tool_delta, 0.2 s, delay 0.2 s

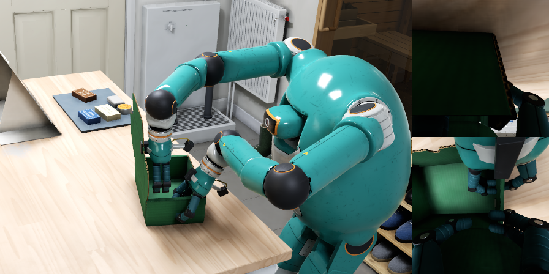R -61 802 1325, 1 99 11, 21 10 -97, 26, tips 0 -22 129, 12 21 130, -12 21 130. L -13 877 1303, -51 85 -14, 22 -3 -98, 4, tips 0 18 130, 12 -3 130, -12 -3 128. Base. Camera 900, 3 44 89, 100 -7 0

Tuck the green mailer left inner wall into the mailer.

R496511519500500501501t500500500i500500500m500500500 L503500503500500500496t500487496i500514489m500516485 B500500500
